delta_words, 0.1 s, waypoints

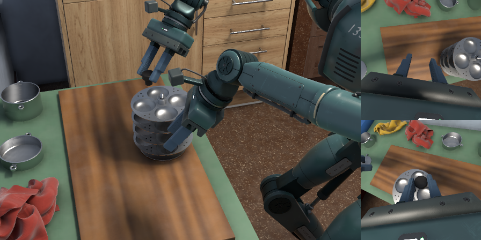R -74 619 995, -48 71 -51, -73 0 68, 30. L -15 640 790, -57 82 7, 12 0 99, 44. Base. Camera 1611, 0 60 80, 100 0 0

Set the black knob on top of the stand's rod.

R right 27 up 3 near 17 ccw 3 close 30 L down 2 near 13 tipaway 0 B500500501
